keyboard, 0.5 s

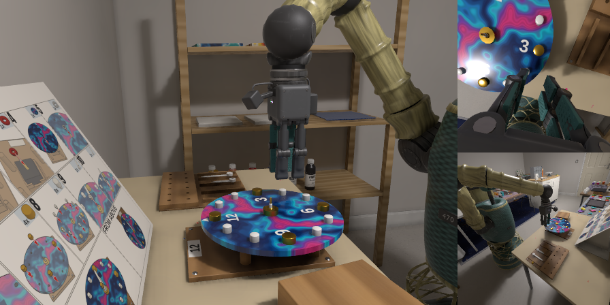R 102 180 596, 0 100 1, -14 -1 99, 30. Camera 284, -1 25 97, 100 2 0

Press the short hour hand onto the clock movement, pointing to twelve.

> a53 f11 w96 e1
